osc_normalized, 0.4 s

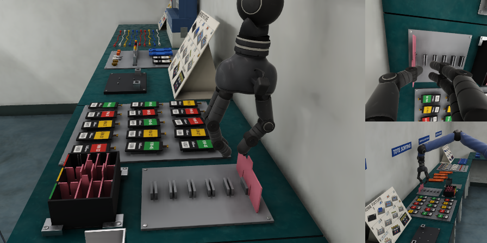R 802 -433 105, -11 2 -99, -98 18 11, 14, tips 0 -19 177, 15 18 178, -15 17 178. Camera 535 -1006 416, 25 89 -39, 96 -27 0

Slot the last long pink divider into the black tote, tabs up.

[0.151, -0.032, -0.003, 0.000, 0.000, 0.000, 0.82, 0.000, 0.000, 0.000, 0.000, 0.000, 0.000, 0.000, 0.000, 0.000]
